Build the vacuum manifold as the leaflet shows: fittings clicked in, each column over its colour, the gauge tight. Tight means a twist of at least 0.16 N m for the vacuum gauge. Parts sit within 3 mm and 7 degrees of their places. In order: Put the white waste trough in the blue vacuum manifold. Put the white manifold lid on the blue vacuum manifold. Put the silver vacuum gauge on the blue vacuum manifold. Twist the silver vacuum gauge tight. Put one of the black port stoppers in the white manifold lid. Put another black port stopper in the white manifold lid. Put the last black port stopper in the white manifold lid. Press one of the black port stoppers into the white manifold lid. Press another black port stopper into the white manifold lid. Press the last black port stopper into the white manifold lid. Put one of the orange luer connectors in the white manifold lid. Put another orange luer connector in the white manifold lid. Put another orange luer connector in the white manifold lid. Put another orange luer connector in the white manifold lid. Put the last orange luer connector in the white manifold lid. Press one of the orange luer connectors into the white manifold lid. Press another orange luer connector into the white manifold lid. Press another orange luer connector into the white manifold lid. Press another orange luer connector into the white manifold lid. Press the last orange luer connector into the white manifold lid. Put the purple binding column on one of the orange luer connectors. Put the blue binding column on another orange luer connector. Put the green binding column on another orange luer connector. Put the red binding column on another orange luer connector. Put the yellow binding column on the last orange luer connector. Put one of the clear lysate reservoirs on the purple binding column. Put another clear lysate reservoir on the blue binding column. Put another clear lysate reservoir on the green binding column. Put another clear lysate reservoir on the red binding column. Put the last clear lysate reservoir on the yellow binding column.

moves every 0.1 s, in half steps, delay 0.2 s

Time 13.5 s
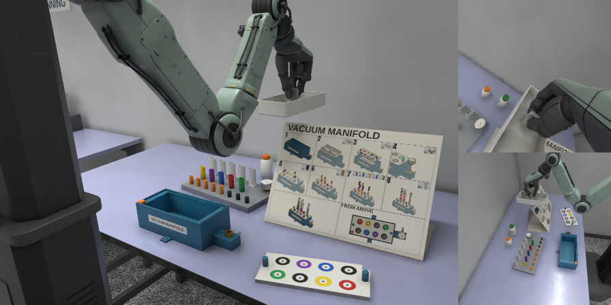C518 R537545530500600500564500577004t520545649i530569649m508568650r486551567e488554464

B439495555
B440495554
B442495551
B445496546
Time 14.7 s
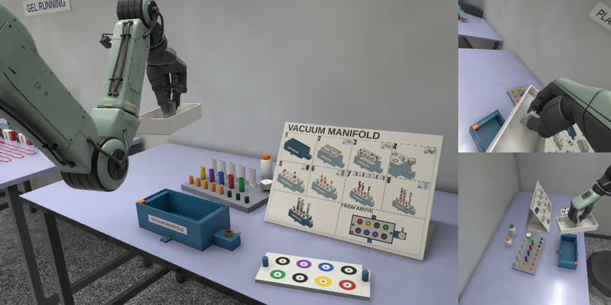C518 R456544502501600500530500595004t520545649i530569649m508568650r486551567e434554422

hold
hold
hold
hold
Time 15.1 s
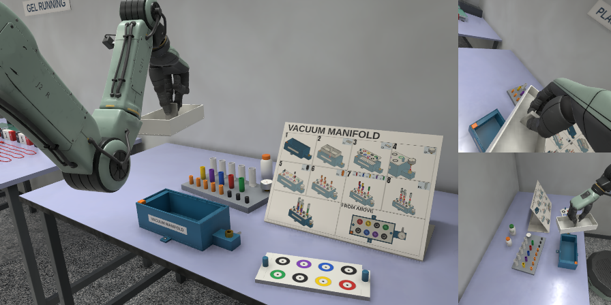C518 R457545502500600500530500595004t520545649i530569649m508568650r486551567e434554421

hold
hold
R500518500500488500500 B500500500
R498534498500474500500
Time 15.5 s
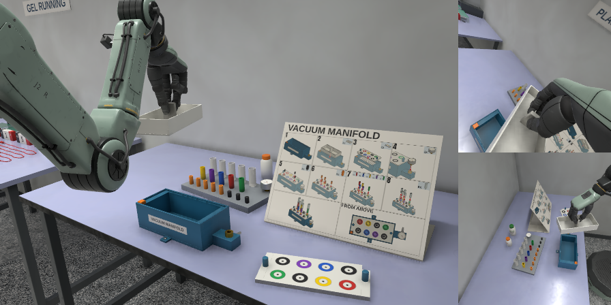C518 R456545502500600500530500595004t520545649i530569649m508568650r486551567e434554421

R500544498500468500500
R502546500500466500500
R500548500500466502500
R500548500502466502500
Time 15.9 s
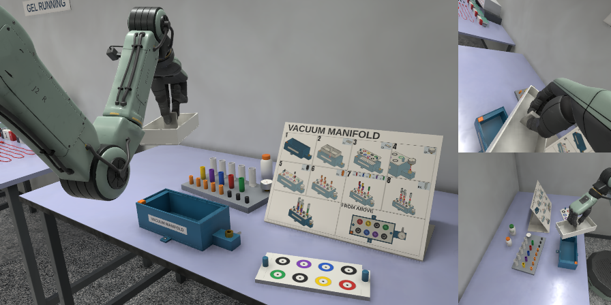C518 R456553502501600500511500599004t520545649i530569649m508568650r486551567e435556417

R500548498502466500500
R500546498500466500500
R500546500500466500500
R500548500500466502500
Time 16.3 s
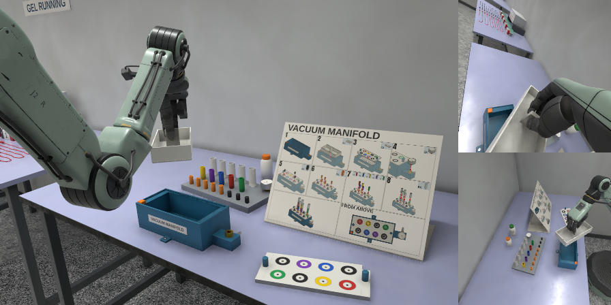C518 R456563502500600500484500599004t520545649i530569649m508568650r486551567e437559412

R500548498500466502500t502525490m499489495
R500546498500466500500
R500546498500466500500
R500546500500466500500
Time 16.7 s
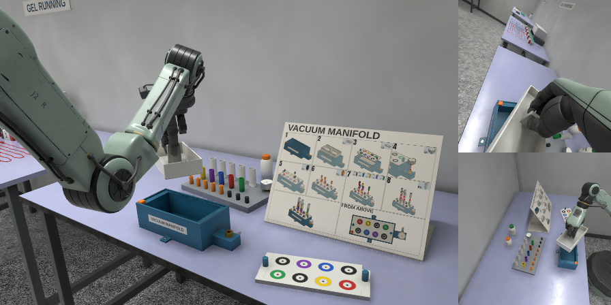C518 R456576502500600500456500590004t520545649i530569649m508568650r486551567e439559410

R500546500500466500500
R500546500500466500500
R500546500500468500500
R498546500500468500500
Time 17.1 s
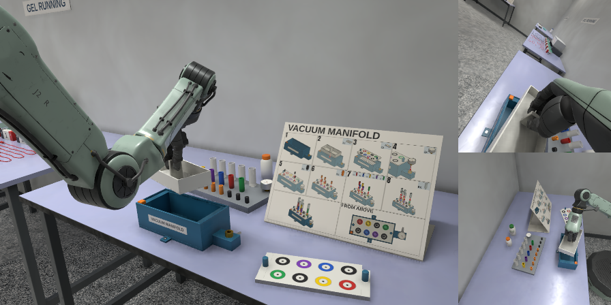C518 R456586502500600499434500575004t519545649i530569649m508568650r486551567e441558412

R498542498500476500500
R500538500500488500500
R500528500500496500500
R500516498
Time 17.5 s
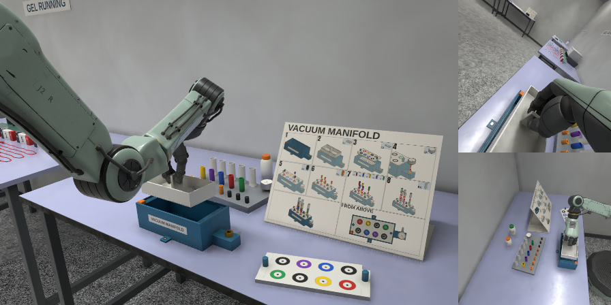C518 R456595502500600499422500562004t519545649i530569649m508568650r486551567e442556414

R500506498
R500502500
hold
hold
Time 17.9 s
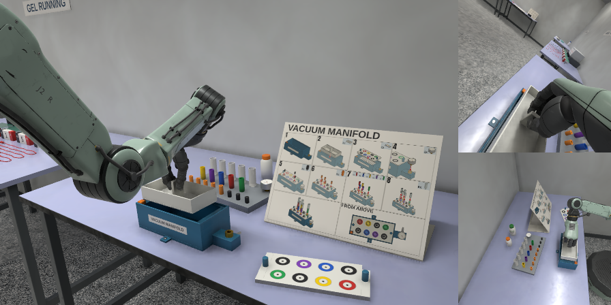C518 R456599502500600499421500562004t519545649i530569649m508568650r486551567e442556414

R500510498502498500500
R502524498504496501500
R502540498504496501500
R500550500
R500558500
